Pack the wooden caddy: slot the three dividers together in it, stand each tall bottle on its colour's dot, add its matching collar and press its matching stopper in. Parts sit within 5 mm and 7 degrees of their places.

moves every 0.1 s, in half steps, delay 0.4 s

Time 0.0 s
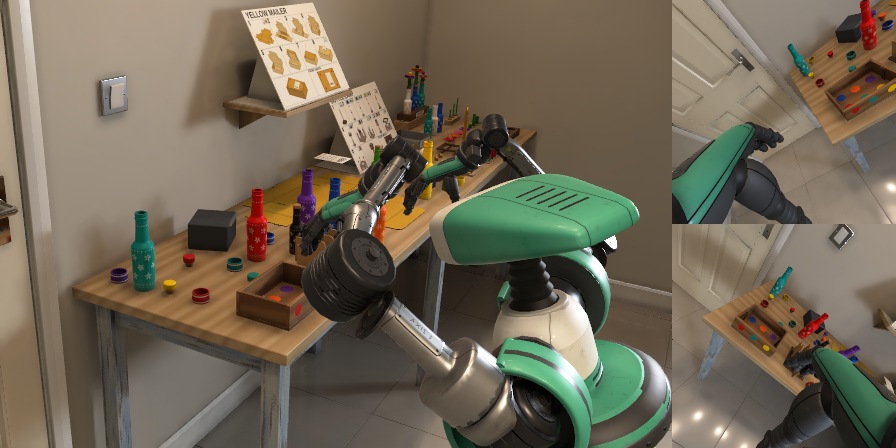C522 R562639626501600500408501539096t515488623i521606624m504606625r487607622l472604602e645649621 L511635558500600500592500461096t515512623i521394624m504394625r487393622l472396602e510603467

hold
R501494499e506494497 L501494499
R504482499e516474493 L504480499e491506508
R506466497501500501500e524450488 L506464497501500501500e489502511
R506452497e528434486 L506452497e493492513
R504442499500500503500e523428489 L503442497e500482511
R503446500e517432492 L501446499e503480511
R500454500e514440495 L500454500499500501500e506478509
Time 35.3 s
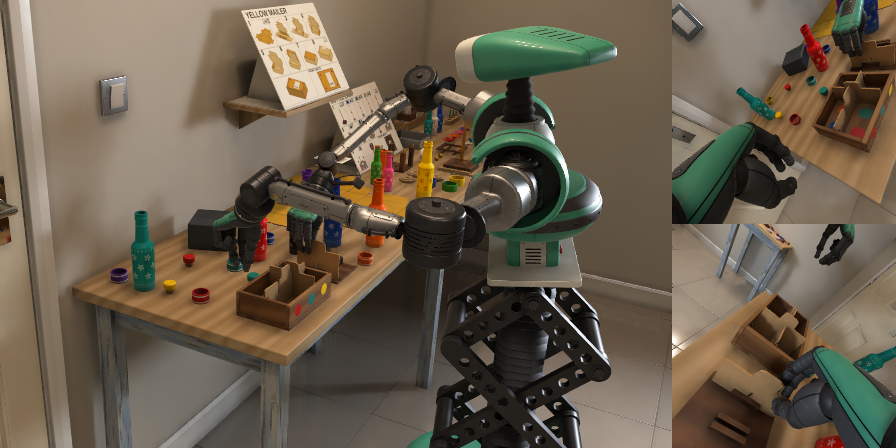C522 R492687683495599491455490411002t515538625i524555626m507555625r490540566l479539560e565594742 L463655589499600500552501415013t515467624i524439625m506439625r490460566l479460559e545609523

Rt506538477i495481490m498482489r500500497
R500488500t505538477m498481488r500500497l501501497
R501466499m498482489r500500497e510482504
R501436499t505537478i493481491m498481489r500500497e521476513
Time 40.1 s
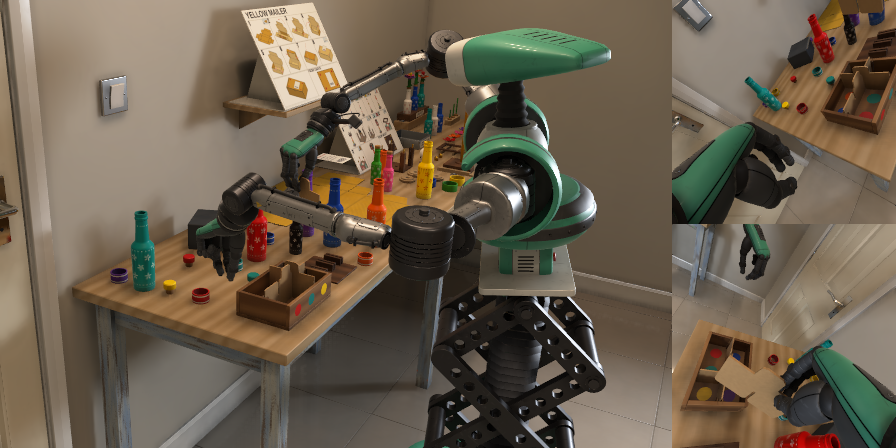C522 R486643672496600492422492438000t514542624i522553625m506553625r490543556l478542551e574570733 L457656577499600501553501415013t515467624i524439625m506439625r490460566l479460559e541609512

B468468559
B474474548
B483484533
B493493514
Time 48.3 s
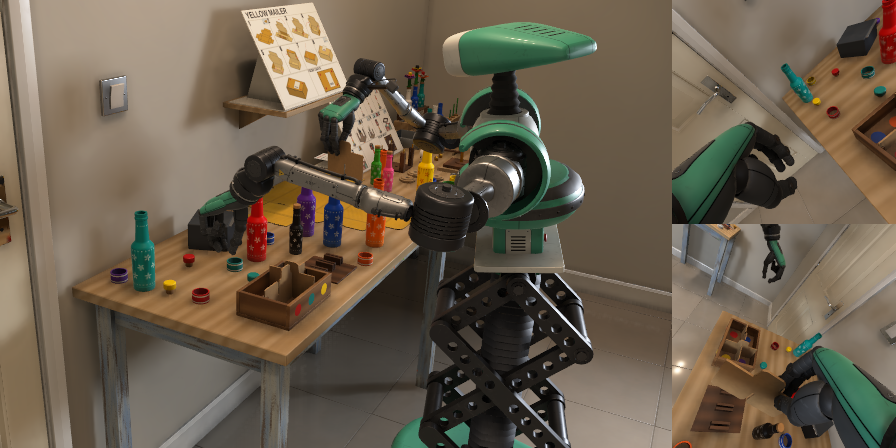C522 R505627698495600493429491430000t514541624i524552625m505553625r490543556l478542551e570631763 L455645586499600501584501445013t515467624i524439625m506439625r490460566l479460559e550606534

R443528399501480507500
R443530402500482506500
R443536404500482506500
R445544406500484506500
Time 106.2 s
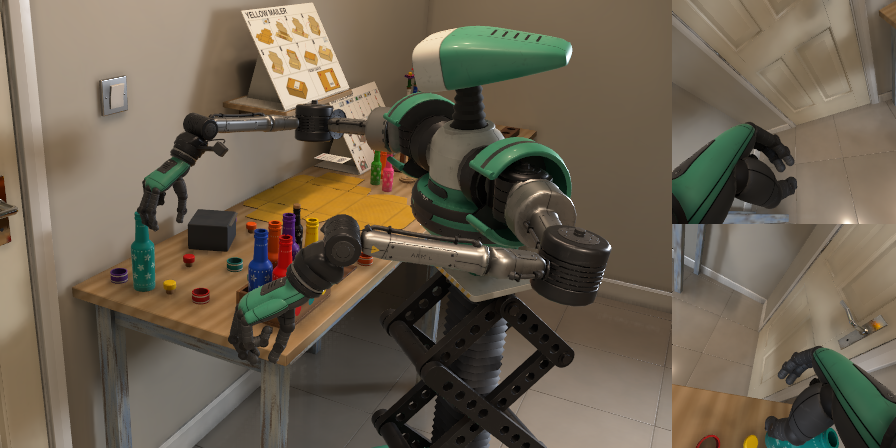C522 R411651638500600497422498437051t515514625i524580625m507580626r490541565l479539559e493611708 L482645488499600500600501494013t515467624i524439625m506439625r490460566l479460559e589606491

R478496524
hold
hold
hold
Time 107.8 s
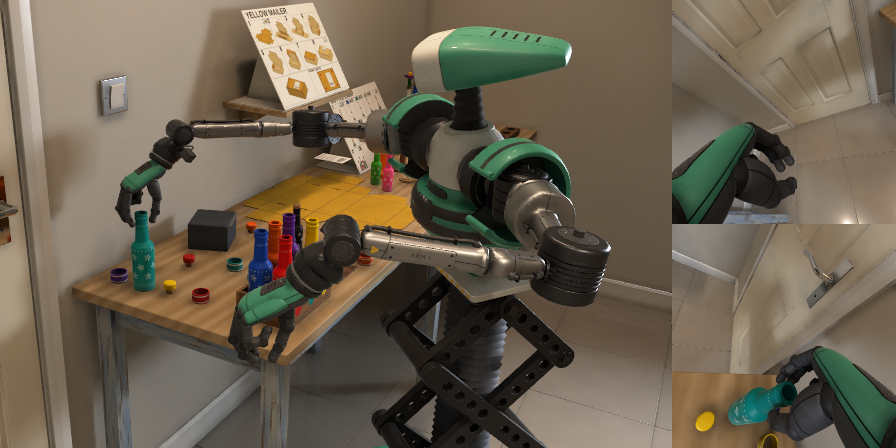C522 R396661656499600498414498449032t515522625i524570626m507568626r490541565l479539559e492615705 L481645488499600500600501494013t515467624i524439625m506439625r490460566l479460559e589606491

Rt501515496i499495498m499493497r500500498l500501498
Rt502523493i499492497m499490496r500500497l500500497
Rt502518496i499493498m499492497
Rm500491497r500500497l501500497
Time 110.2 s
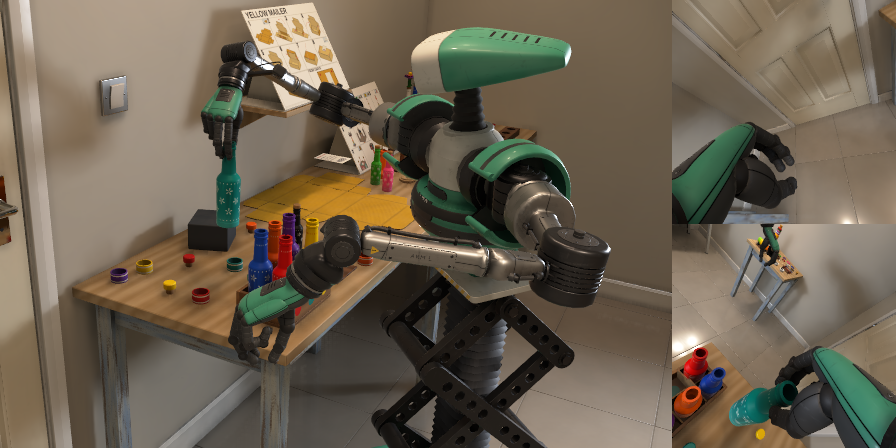C522 R453611644499600499487499401023t515527624i524566625m506564625r490542556l478541551e504602722 L481645488499600500600501494013t515467624i524439625m506439625r490460566l479460559e589607491

R602508479500474497500e518498516
R587534483500482497500
R564564488499486499500
R538590493499490499500
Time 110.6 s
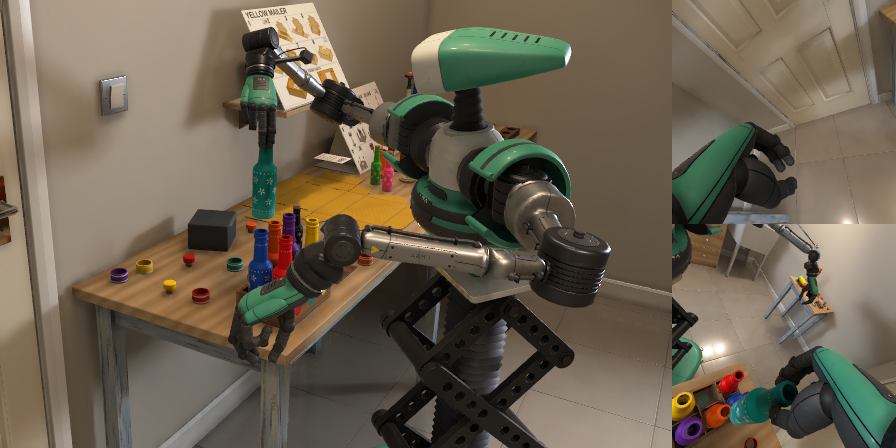C522 R474606640499600499515499401023t515527624i524566625m506564625r490542556l478541551e505602723 L481645488499600500600501494013t515467624i524439625m506439625r490460566l479460559e589607491

R517592497
R507576499500498497500t501522493r500501499l500501500
R501548499
R501522499
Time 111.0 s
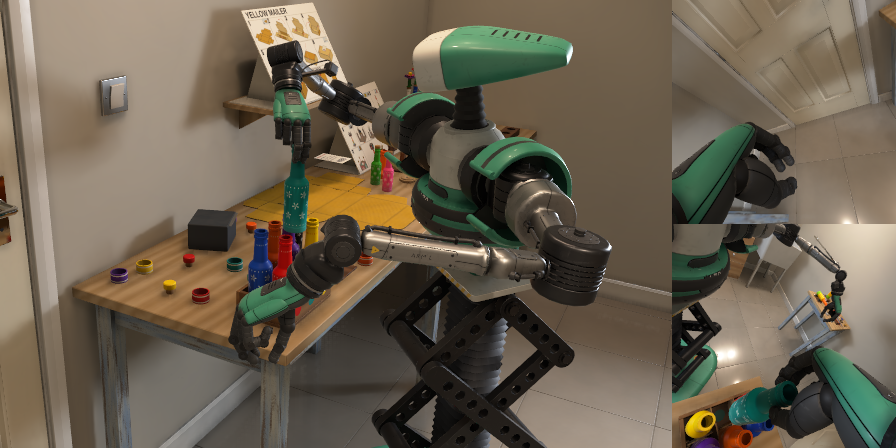C522 R488617637499600499526499403023t515527624i524566625m506564625r490542556l478541551e511604728 L482646488499600500600501494013t515467624i524439625m506439625r490460566l479460559e589606491

hold
hold
hold
R499514501499500501500
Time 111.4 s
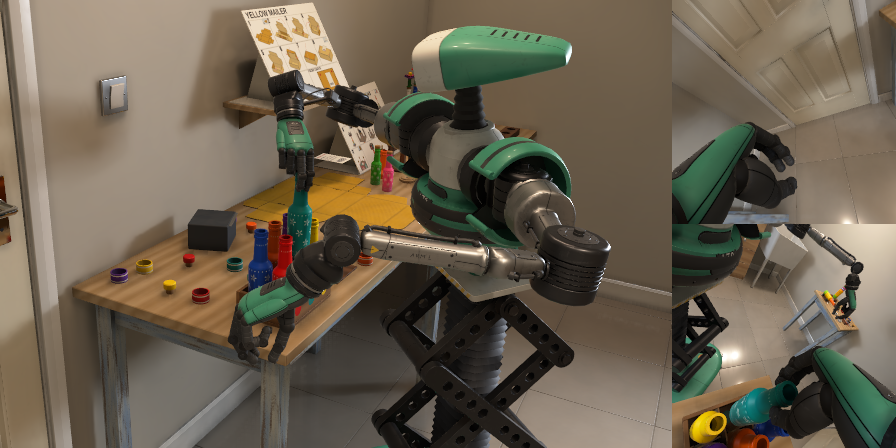C522 R489629637500600499526499404023t515527624i524566625m506564626r490543556l478542551e515606730 L481645488499600500600501494013t515467624i524439625m506439625r490460566l479460559e589606491

R499532501
R500548500
R500556500
R500568500
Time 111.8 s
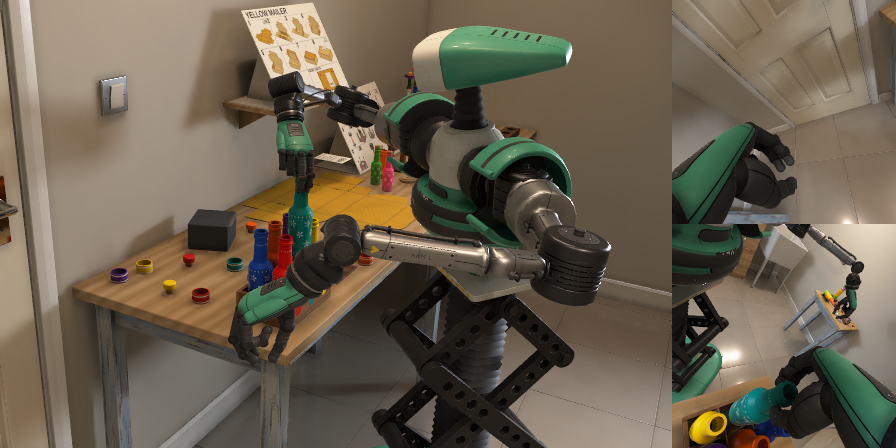C522 R489629637500600499526499404023t515527624i524566625m506564626r490543556l478542551e515606731 L481645488499600500600501494013t515467624i524439625m506439625r490460566l479460559e589606491

R500576500
R500580500
R500576500
R500564500
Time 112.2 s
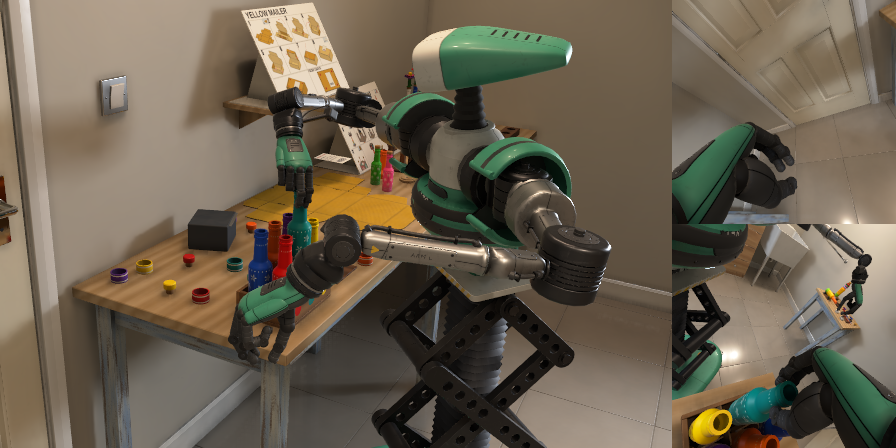C522 R488641637500600498526499403023t515527624i524566625m506564626r490543556l478542551e517607732 L481645488499600500600501494013t515467624i524439625m506439625r490460566l479460559e589606491

R500548500
R500526500
hold
hold
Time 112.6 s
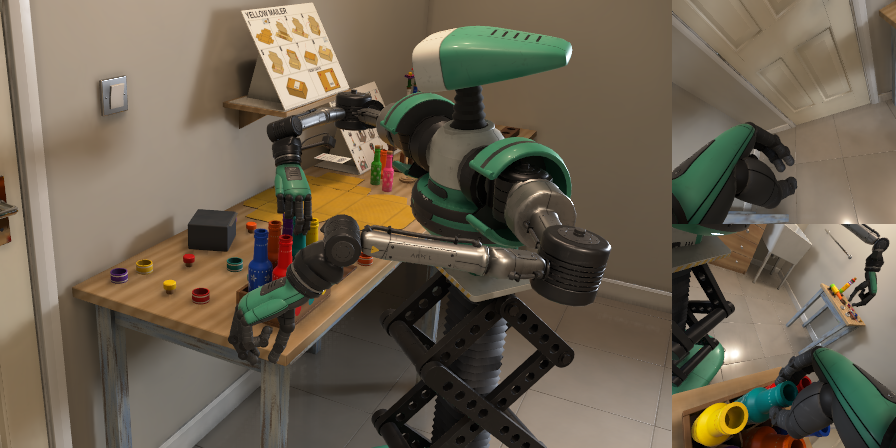C522 R488657637500600499526499403023t515527624i524566625m506564626r490543556l478542551e519609733 L481645488499600500600501494013t515467624i524439625m506439625r490460566l479460559e589606491

hold
R501500501t501517495i499491497m500492497
Rt500506499i500497499m500497499
Rt500499500i500501500m500501500
Rt500499500i500502500m500501500
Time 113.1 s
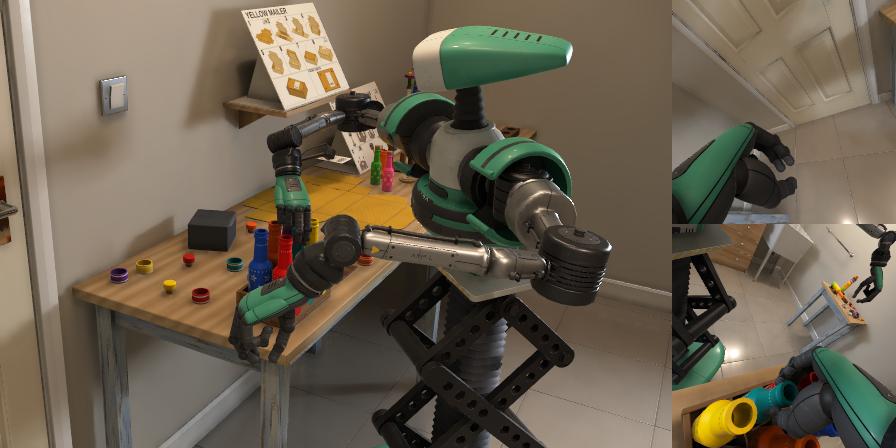C522 R488660636499600498526499403023t514527624i524566625m506564625r490543556l478542551e519610733 L482645488499600500600501494013t515467624i524439625m506439625r490460566l479460559e589606491

R500498500t500499500i500502500m500502500
R500494500t500498500i500502500m500502500
R500474500t501495500i500505500m500507500r500499501l500499501
R499452501t501490499i500511500m500512499r500499502
R490438504500502500500t501488500i500513500m500514499r500498506l501498505
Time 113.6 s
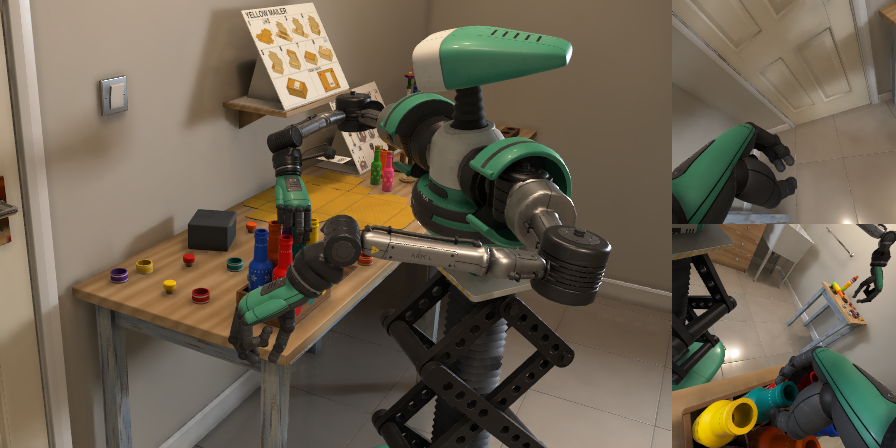C522 R488660637499600499526499403027t514524624i524568625m506566626r490543556l478542551e519610733 L482645488499600500600501494013t515467624i524439625m506439625r490460566l479460559e589606491

R476440510500504500500r500499504l501499503
R446460522500510500500r500497504l501499506
R417486536500516500500r500498503
R393512545499528499500r500499503l501499504
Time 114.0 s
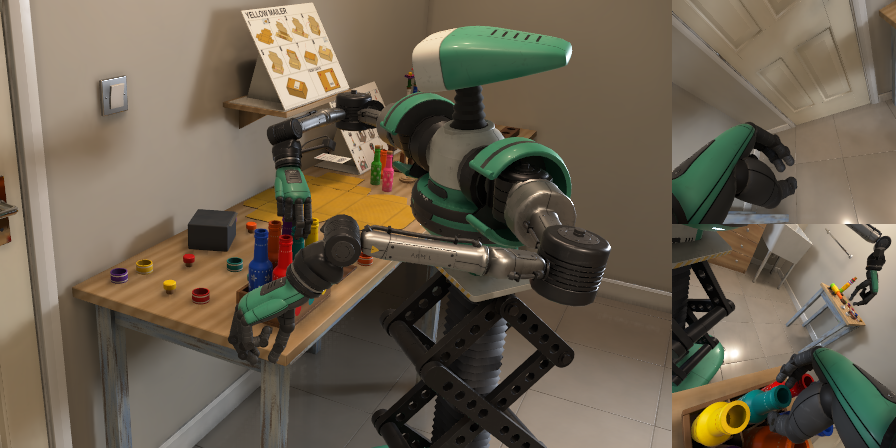C522 R487652637499600498526499403047t515516624i524578625m506578625r490541558l478541552e519609733 L482645488499600500600501494013t515467624i524439625m506439625r490460566l479460559e589606491

R385530551500540500500l500500502
R388538548500552500500r500500502l500500501e501500501
R398540544501560501500r500501502e501496501
R408538540501562501500
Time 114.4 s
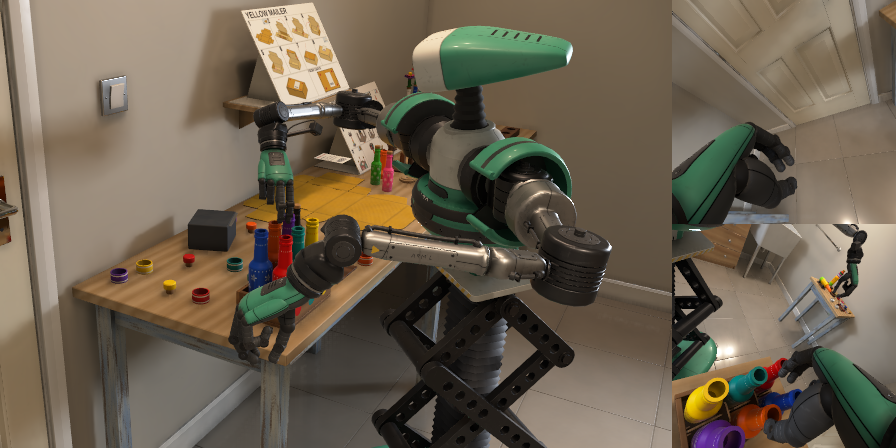C522 R473647643499600498515498401056t515511624i524582625m506583625r490539563l479539558e517609732 L482645488499600500600501494013t515467624i524439625m506439625r490460566l479460559e589606491

R419538537501564501500
R426536533500564500500
R429534530500564503500
R430534529500562503500
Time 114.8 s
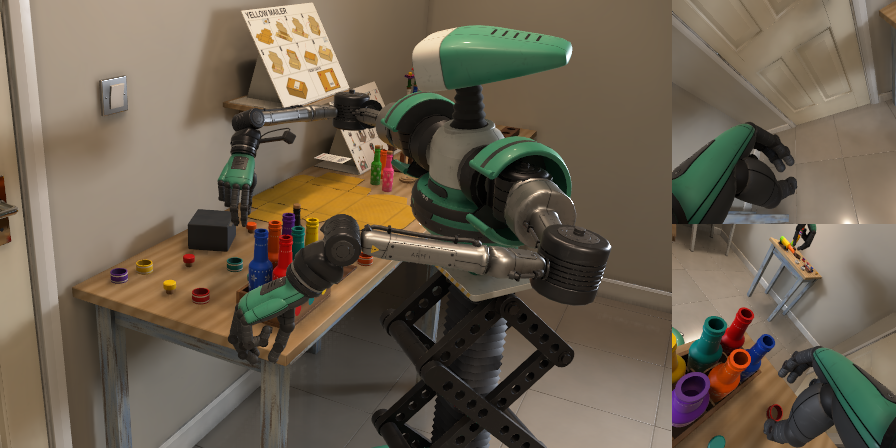C522 R451655652500600498476498403056t515511624i524582625m506583625r490540566l478539559e517609732 L482646488499600500600501494013t515467624i524439625m506439625r490460566l479460559e589606491

R433536529501562501500
R430538529501564501500
R427540529501564501500
R422544531500564503500
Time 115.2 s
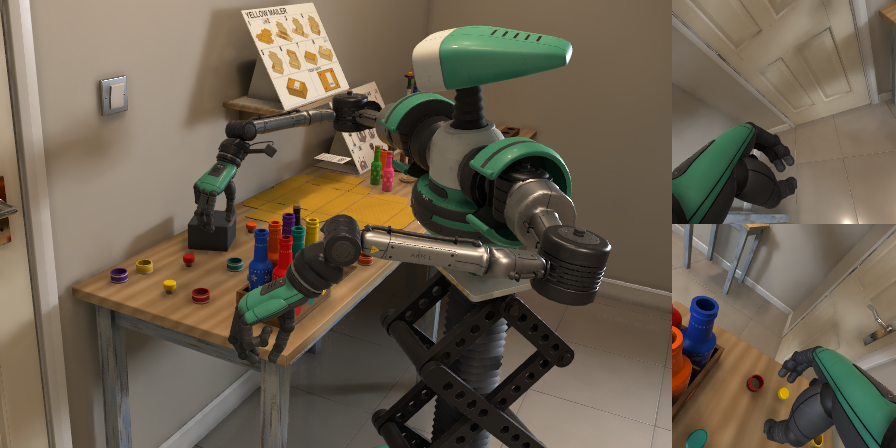C522 R437662659500600498438498422056t515511624i524582625m506583625r490540566l478539559e516610731 L481645488499600500600501494013t515467624i524439625m506439625r490460566l479460559e589606491

R415548536500562503500
R403556541500558503500
R393564542501552501500e444528440
R393568542501542501500
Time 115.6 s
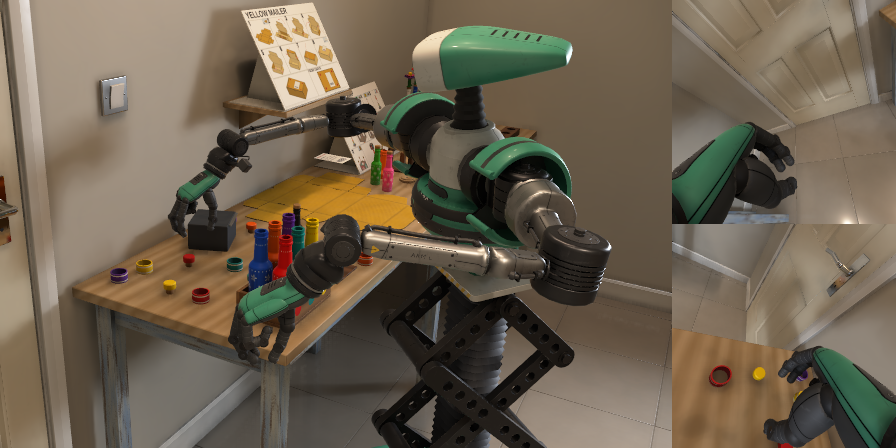C522 R422670665500600498410499456056t515511624i524582625m506583625r490540566l478539559e511614727 L482645488499600500600501494013t515467624i524439625m506439625r490460566l479460559e589606491

R402564540501530501500
R426558530501518501500
R450544521501510504500
R474524508501504504500
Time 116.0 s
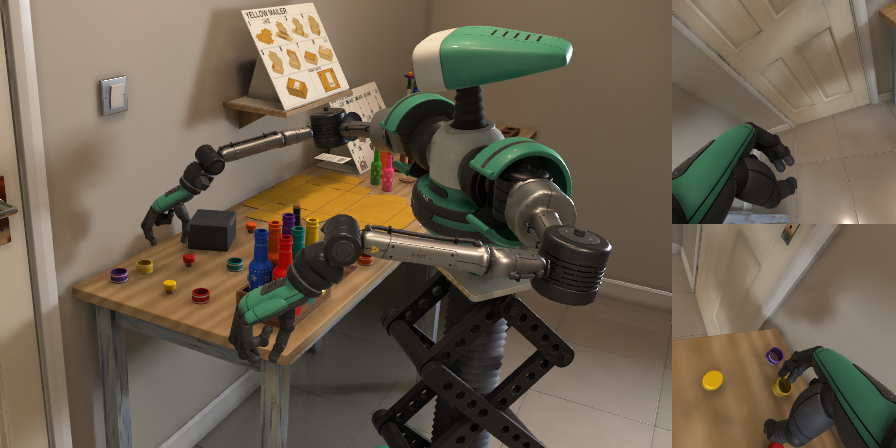C522 R402682674500600497401500490056t515511624i524582625m506583625r490540566l478539559e500619716 L481645488499600500600501494013t515467624i524439625m506439625r490460566l479460559e589606491

R491508503
R499500499
hold
hold
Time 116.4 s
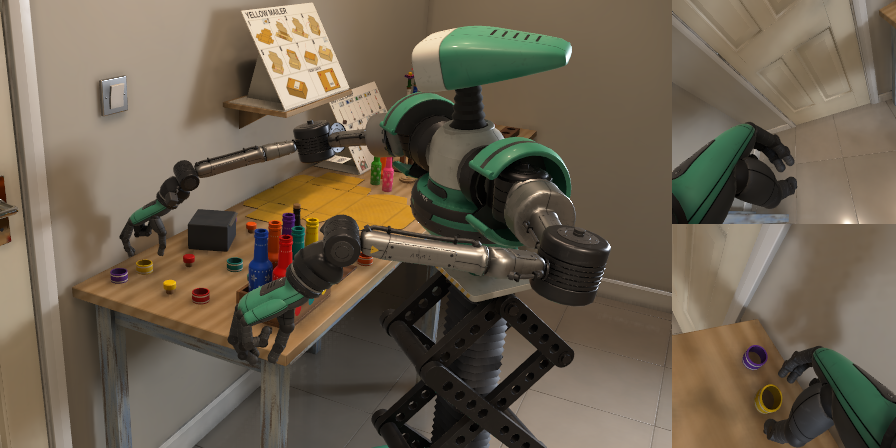C522 R391692679500600498400500499056t515511624i524582625m506583625r490540566l478539559e494624706 L481645488499600500600501494013t515467624i524439625m506439625r490460566l479460559e589606491

hold
hold
R500500500
hold
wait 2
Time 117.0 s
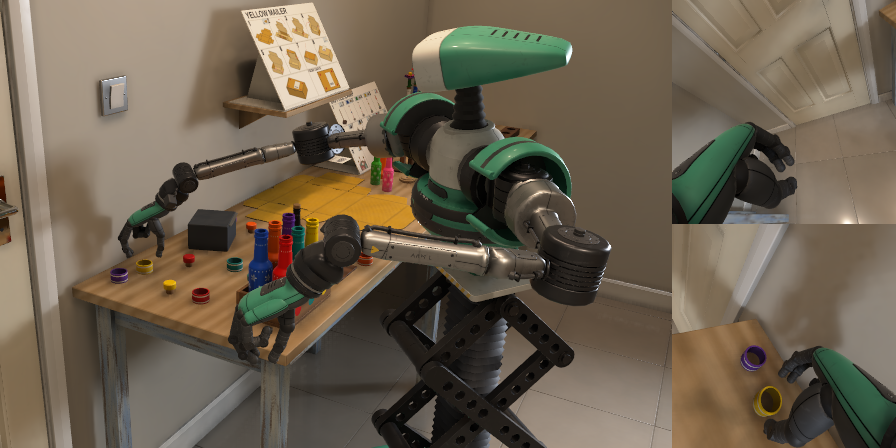C522 R390692679499600498400499499056t515511624i524582625m506583625r490540566l478539559e494624705 L482645488499600500600501494013t515467624i524439625m506439625r490460566l479460559e589606491

R503512500t500505500i500495500m501495500
R503522500
R501532501t500505500i500495500
R499530501t500504500i500495500m500496500
R500526500t500504500i500495500m500496500
R501518499t500504500i500495500m500496500
Rt500504500i500495500m500496500
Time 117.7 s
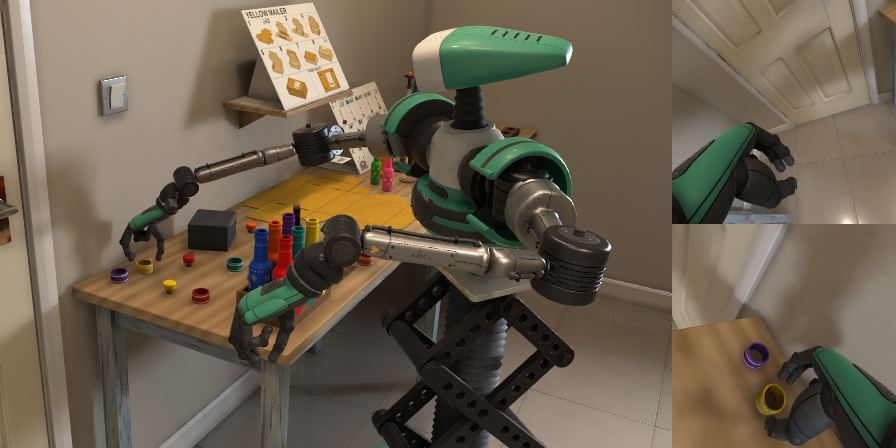C522 R391696679499600498400499499048t515515624i524578625m507578625r490540566l478539559e494626704 L482645488499600500600501494013t515467624i524439625m506439625r490460566l479460559e589606491

Rt500504500i500495500m500496500
Rt500501500i500495500m500496500
Rt500499500i500501500m500496501
Rm500496501
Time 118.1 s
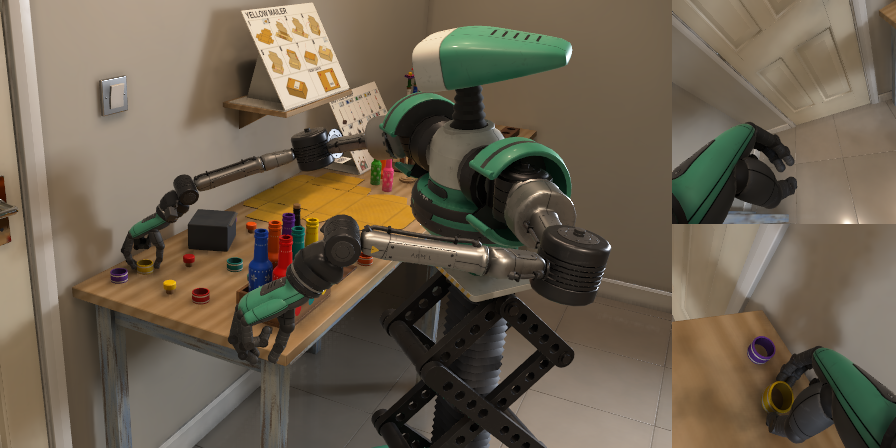C522 R391700679499600498400499499038t515519625i524572625m507573625r490540566l478539559e494628702 L481645488499600500600501494013t515467624i524439625m506439625r490460566l479460559e589606491

Rm500498500
R500500500t500509499i499495500m500498499
Rt501512498i499493499r500500497l501500497
Rt500510498m500497498
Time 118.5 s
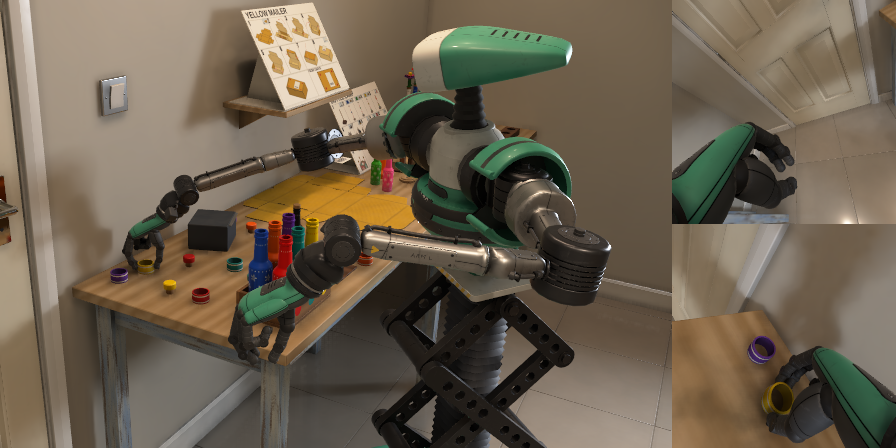C522 R391700679499600498400499499037t515518625i524571625m507569626r490540566l478539559e494628702 L481645488499600500600501494013t515467624i524439625m506439625r490460566l479460559e589606491

R500500500t501510498i500494499m499495498r500500497
Rt501511498i499493499m499494498r500500497l501500498
Rt501513497m500494498l500500498
Ri499493498r500500497l500500498
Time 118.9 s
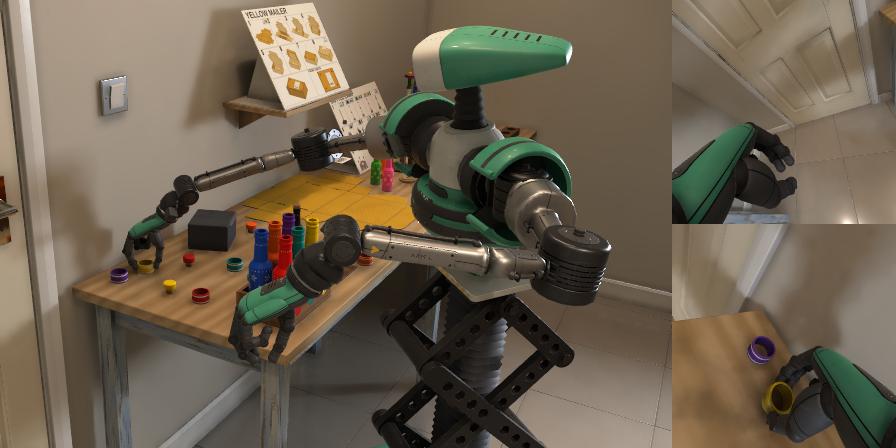C522 R391700679499600498400499499034t515520624i524570626m507570625r490540564l479540557e494628702 L482645488499600500600501494013t515467624i524439625m506439625r490460566l479460559e589606491

Rt501513498r500500497l500500498
R500496500l500501498
R506480497
R516456493500498500500r500501498l500501498
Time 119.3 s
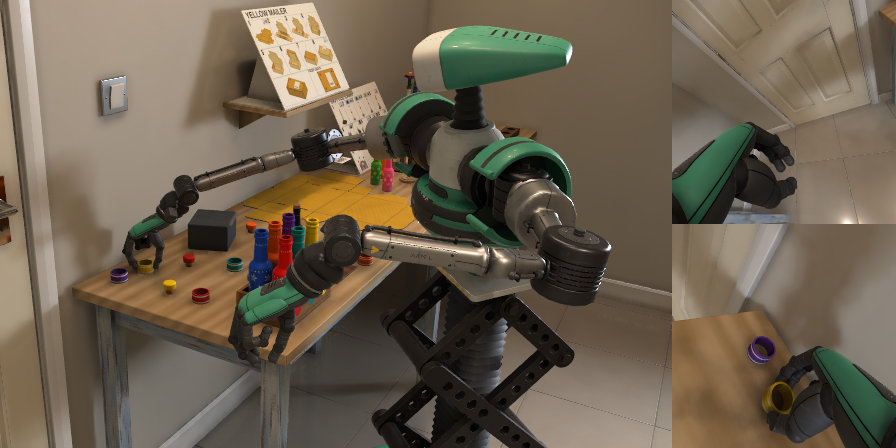C522 R391700679499600498400499499033t515521624i524569626m506569625r490540561l479540555e494628702 L482645488499600500600501494013t515467624i524439625m506439625r490460566l479460559e589606491

R538432485500492500500
R561416474500486500500e532456570
R580406467500476500500t501515497i499493498m499494498r500501499l500501499
R591404464500466497500t501517496i499492498m499493498
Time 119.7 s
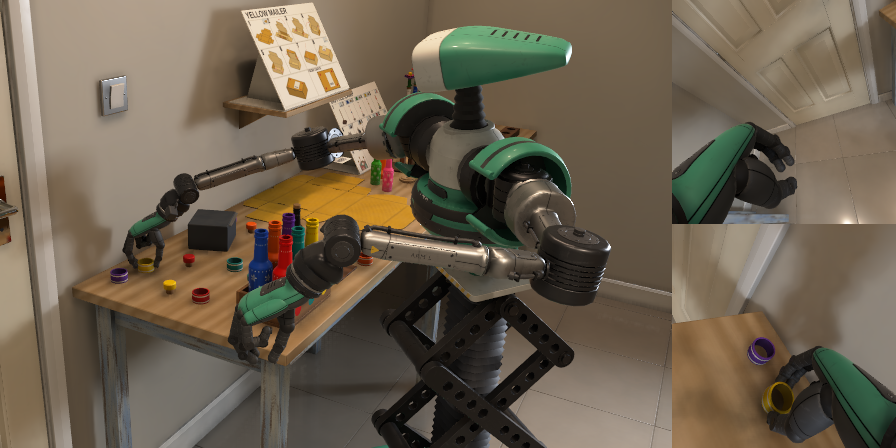C522 R392696678499600498400499499033t515520624i524569625m507569625r490540558l478541553e495626705 L481646488499600500600501494013t515467624i524439625m506439625r490460566l479460559e589606491

R597410465500454497500t501519496i499491498m499492498r499502499
R598418466500444497500
R594430467500438497500t501518496
R587438471499436496500
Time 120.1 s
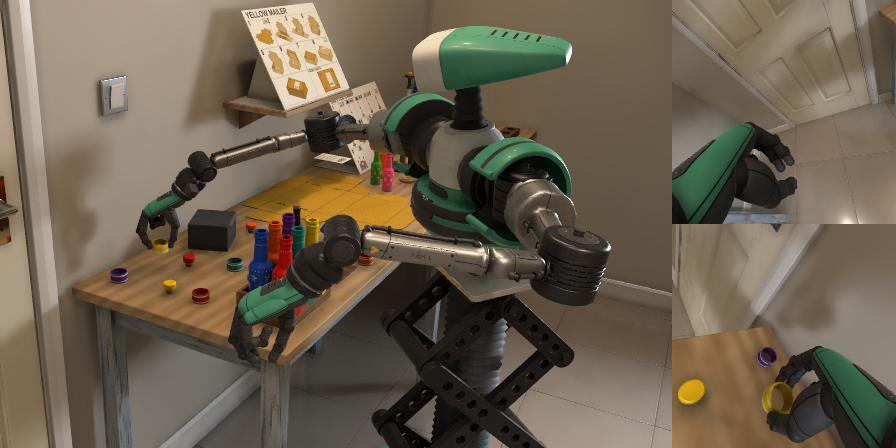C522 R404681673498600499401498487033t515521624i524569625m506569625r490541557l478541551e500620716 L481645488499600500600501494013t515467624i524439625m506439625r490460566l479460559e589606491

R581450474497436497500
R578454477499436499500
R579460478499436499500
R582462479500436497500
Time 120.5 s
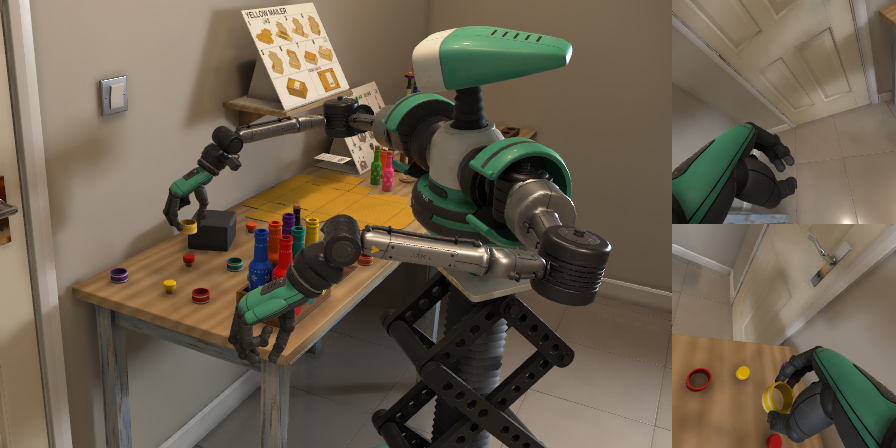C522 R425664665499600499416499446032t515521624i524569625m506569625r490542556l478542551e513612729 L482645488499600500600501494013t515467624i524439625m506439625r490460566l479460559e589606491

R585464479500436497500
R591466479499434499500
R601466477497436497500
R611468476497438497500
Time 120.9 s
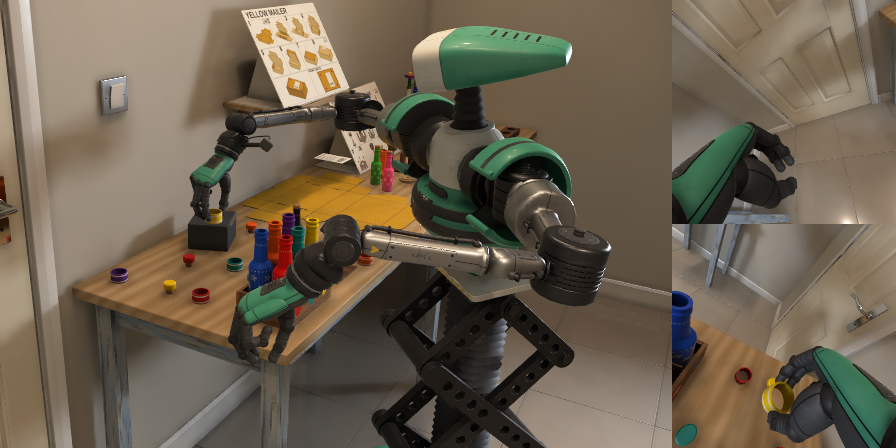C522 R441655661499600499446499416032t515521624i524569625m506569625r490542556l478542551e519609733 L481645488499600500600501494013t515467624i524439625m506439625r490460566l479460559e589606491

R623472475500442497500
R632478475500450497500
R632486478499462499500
R625492482499474499500
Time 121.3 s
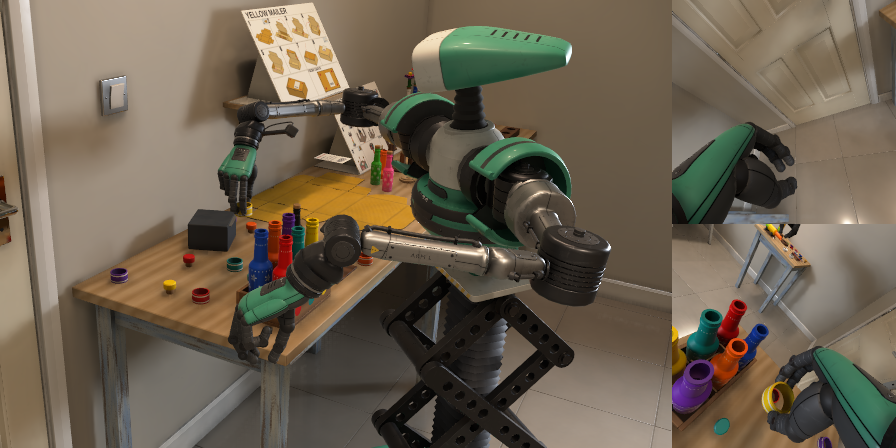C522 R460649656499600499486499401032t515521624i524569625m506569625r490542556l478542551e524606735 L481645488499600500600501494013t515467624i524439625m506439625r490460566l479460559e589606491

R601498486499484499500e549488516
R572500488500490497500e532496510
R538502493e517502506
Rt501512498i499492499m501494498
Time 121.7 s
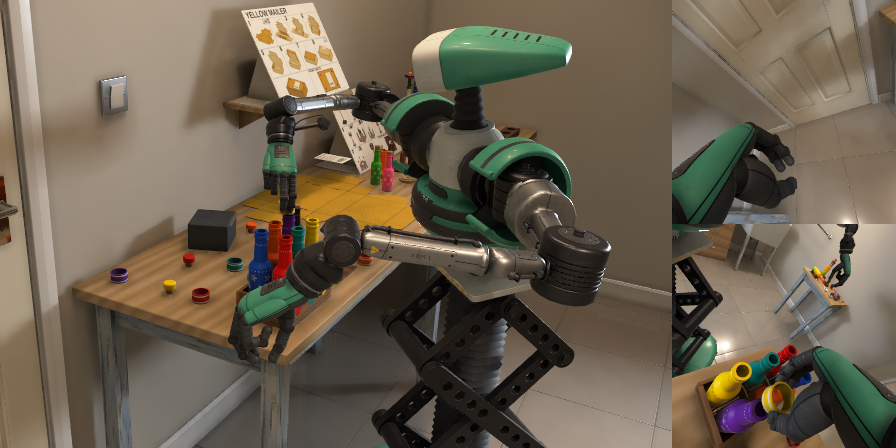C522 R486646652498600499514500401032t515521624i524569625m506569625r490542556l478542551e533602739 L482645488499600500600501494013t515467624i524439625m506439625r490460566l479460559e589606491

R500500500499500499500
hold
hold
R500510500499500499500
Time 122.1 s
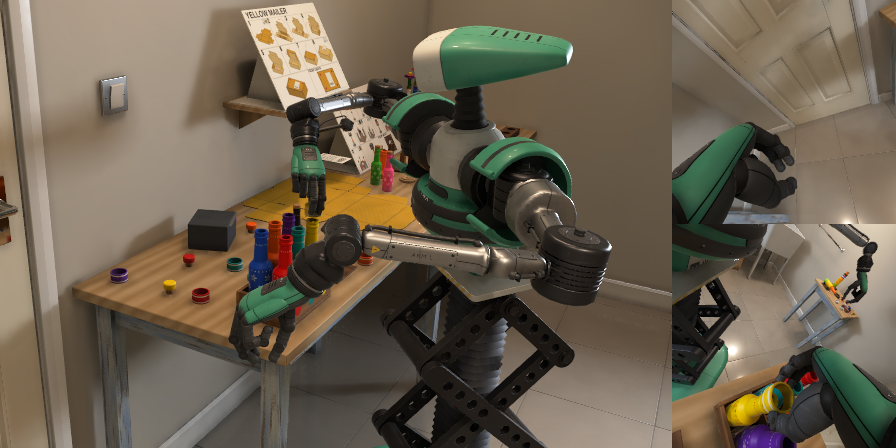C522 R496646650499600500518500402032t515521624i524569626m506569625r490542556l478542551e538602740 L482645488499600500600501494013t515467624i524439625m506439625r490460566l479460559e589606491

R499522501497500497500
R499532501497500497500
R497532500
R500538500
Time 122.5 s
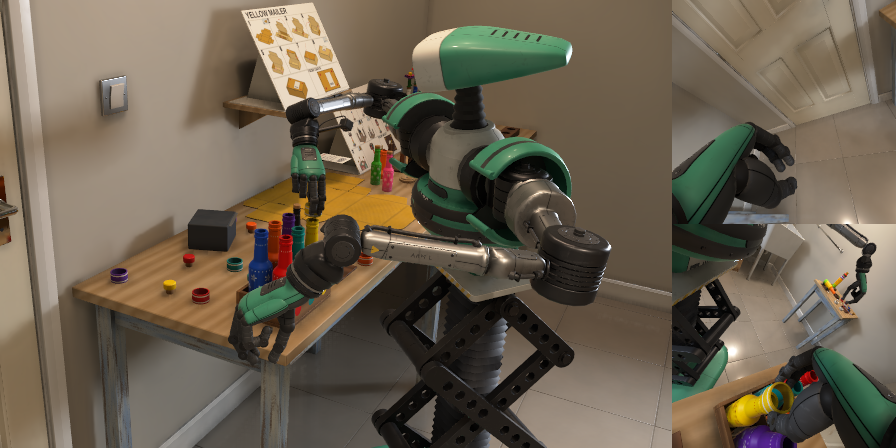C522 R496647650500600499518499402033t515521624i524568626m507569625r490542556l478542551e538602740 L482645488499600500600501494013t515467624i524439625m506439625r490460566l479460559e589606491

R501546499
R500552500
R500552500
R500546500
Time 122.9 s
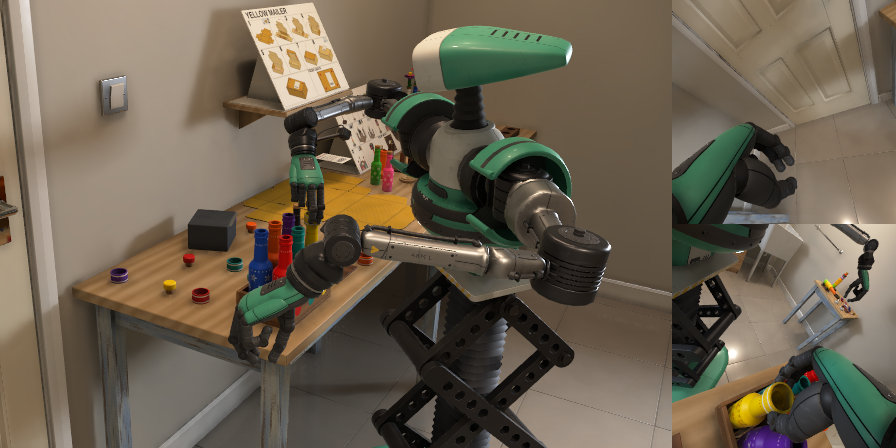C522 R495654650501600498518497402033t515521624i524568626m507569625r490542556l478542551e538602740 L481645488499600500600501494013t515467624i524439625m506439625r490460566l479460559e589606491

R500538500499500501500
R500522500
hold
hold
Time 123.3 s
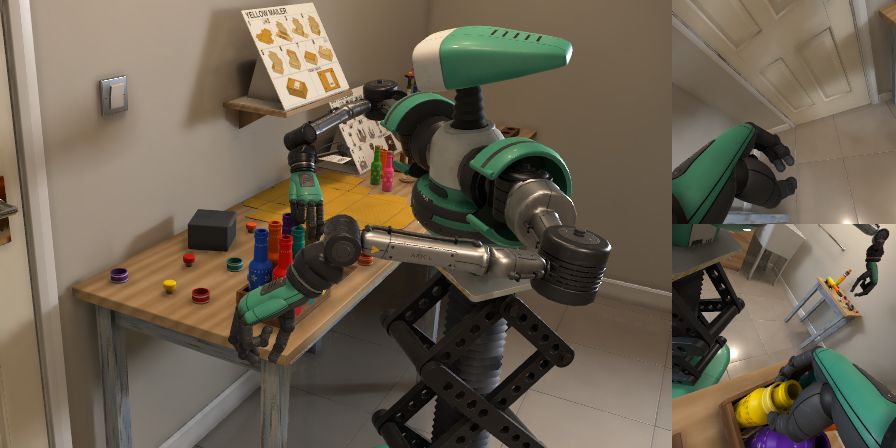C522 R495664650501600498518498402033t515520624i524568626m507569625r490542556l478542551e536603740 L481645488499600500600501494013t515467624i524439625m506439625r490460566l479460559e589606491

Rt501510498i499495498m500496498
R500498500t500503500i500498500m500499500
Rt500499500i500501500m500501500
Rt500499500i500501500m500501500
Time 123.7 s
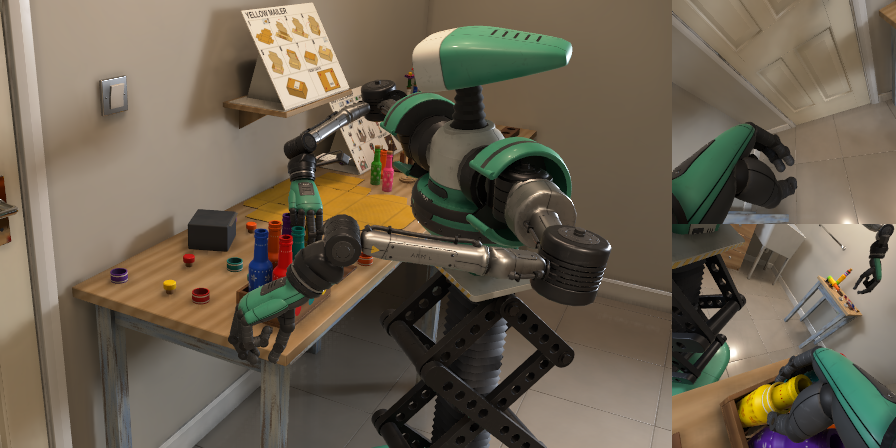C522 R495667650501600497518497402033t515520625i524569626m507569625r490542556l478542551e536603740 L482645488499600500600501494013t515467624i524439625m506439625r490460566l479460559e589606491

R500498500t500498500i500502500m500502500
R500494500t500498500i500502500m500502500
R500472500t500495500i500507500m500506500r500499501l500499501
R499444501500502500500t500497500r500497503l500500503
R490408501500510500500t501500500r500498506l501498505
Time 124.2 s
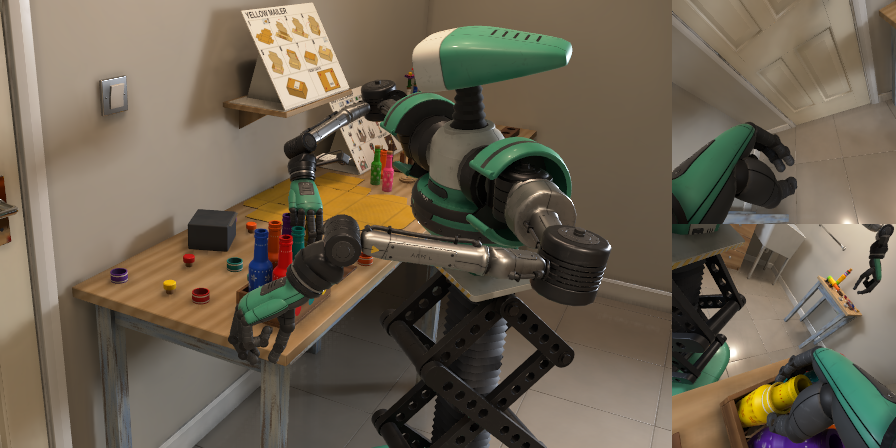C522 R495667650501600497518497402037t514518625i524570626m507570625r490542556l478542551e536603740 L482645488499600500600501494013t515467624i524439625m506439625r490460566l479460559e589606491

R476388504500522500500i499501500m499502500l500499503
R455394505501538499500l501498505
R436416506501552499500t500501500r500500502
R426444507501560499500r500500502l501499503
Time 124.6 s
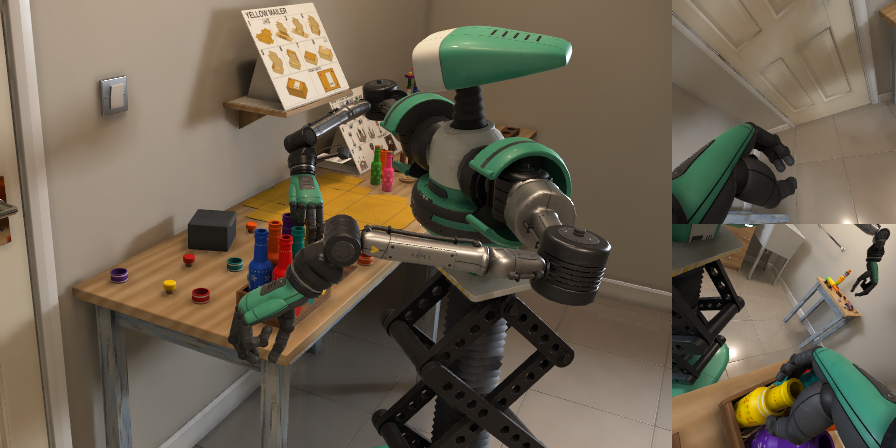C522 R495659650501600497517497402047t514515625i525577626m507576625r490540558l478541553e538602740 L481645488499600500600501494013t515467624i524439625m506439625r490460566l479460559e589606491

R422464509501564501500r500500502
R419478509501566501500r500500502l500500501
R414486509501566501500r500500502
R399496509501560501500
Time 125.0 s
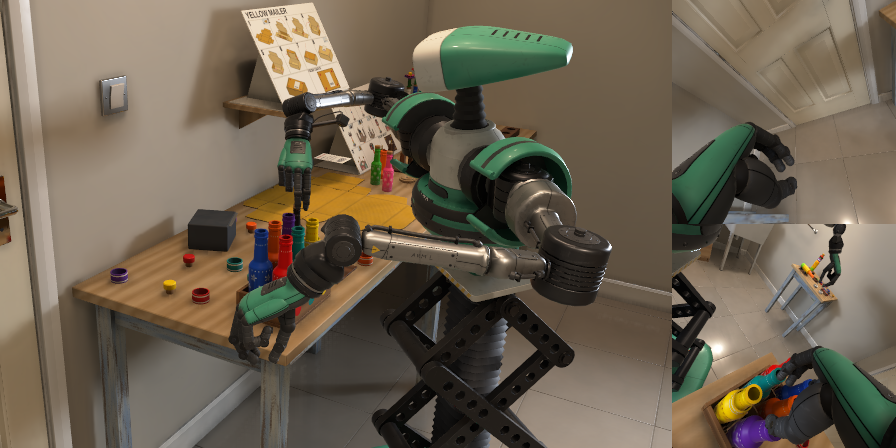C522 R485639651501600497489497401046t515516625i524577626m506577625r490540563l479539558e538601740 L482645488499600500600501494013t515467624i524439625m506439625r490460566l479460559e589606491

R390506510501550501500
R401512510501534501500
R425514509501520501500
R460508505
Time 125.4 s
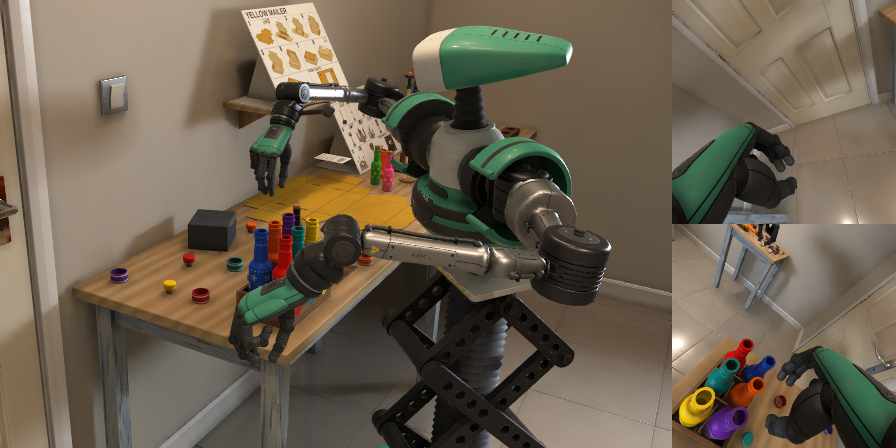C522 R469635653500600498447498415045t515516625i524577626m506577625r490540565l478539559e531602738 L482645488499600500600501494013t515467624i524439625m506439625r490460566l479460559e589606491

hold
hold
hold
hold
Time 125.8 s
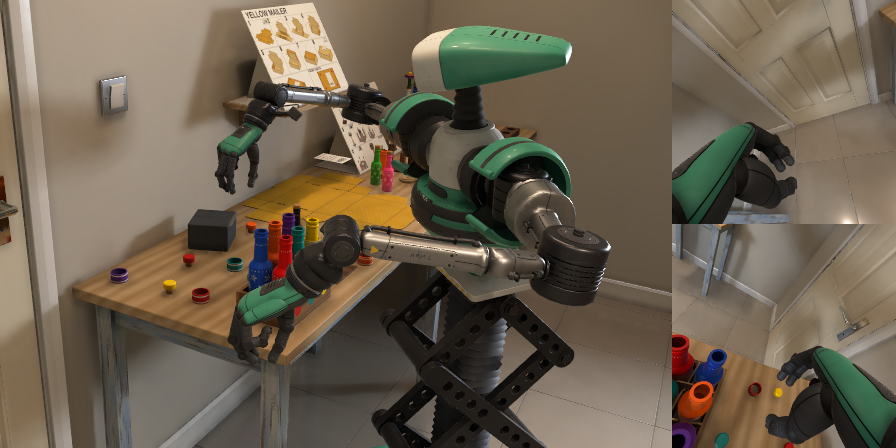C522 R451637655500600498430498428045t515516625i524577626m506577625r490540566l478539559e522606735 L481646488499600500600501494013t515467624i524439625m506439625r490460566l479460559e589606491

R499506501 L500506500e500512500
R497520500e497518500 L500520500e496532499
R499538499501500499500e494536500 L499540501e494556497
R499552499e494550500 L497554500500500497500e493570496
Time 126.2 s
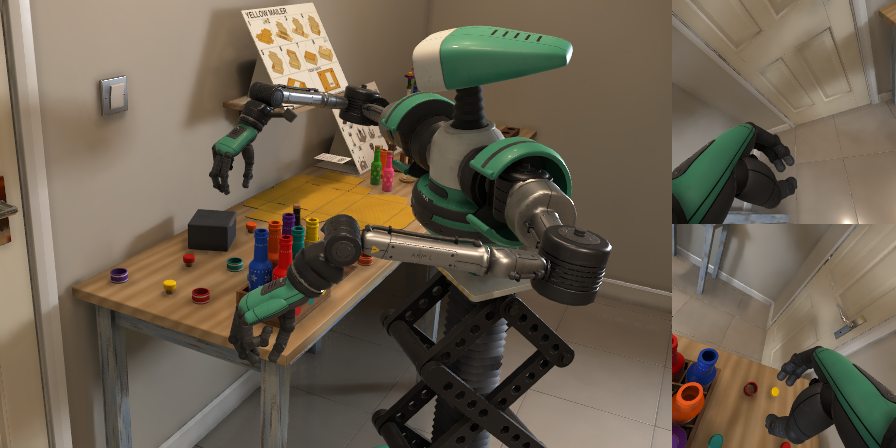C522 R450637655499600498430498428045t515516625i524577626m506577625r490540566l478539559e522606735 L482645488499600500600501494013t515467624i524439625m506439625r490460566l479460559e589606491

R497560500e499552501 L499562499e493574496
R499562501499500499500e500548503 L499560499e496572496
R500550500e501542501 L500550500e499566496
R501540501e501534501 L501540501e499558496
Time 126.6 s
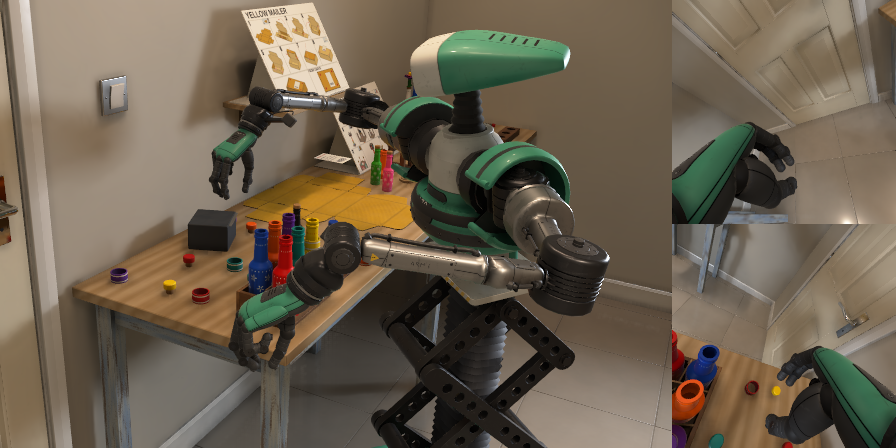C522 R450643655500600499430499428045t515516625i524577626m506577625r490540566l478539559e522612735 L481651488499600500600501494013t515467624i524439625m506439625r490460566l479460559e589615490

R503534500e501528501 L501532501e500550497
R501530501e504522501 L503530500e500544497
R501522501499500501500e504514501 L503522500e501542496
R501510501e507510502 L503508500500500503500e499538496
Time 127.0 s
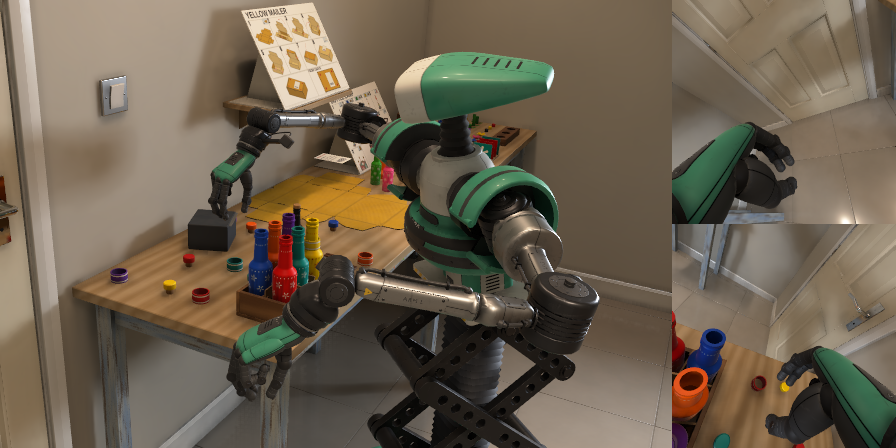C522 R450654655500600498430499428045t515516625i524577626m506577625r490540566l478539559e522620735 L481663488500600500600500494013t515467624i524439625m506439625r490460566l479460559e588629489

R503500500
L500494500
R501496501
R501504501500500500500
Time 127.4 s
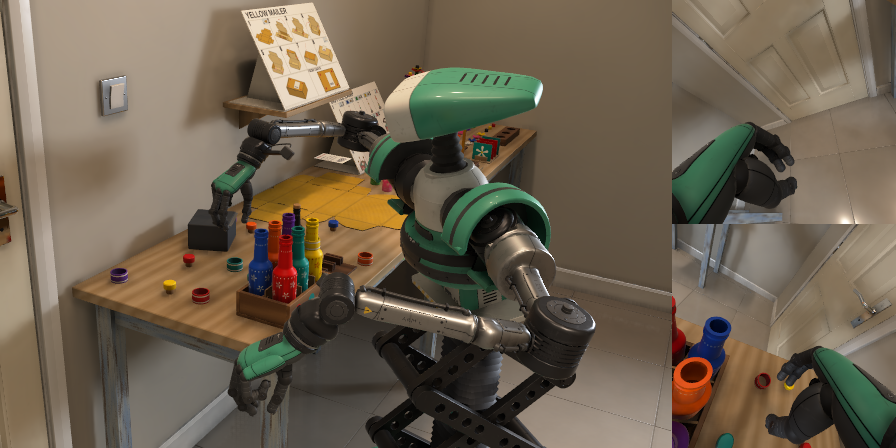C522 R450660655500600498430499428045t515516625i524577626m506577625r490540566l478539559e523624735 L482669487500600500600500494013t515467624i524439625m506439625r490460566l479460559e588638489

R500504500
hold
Re497508500
Re496516501
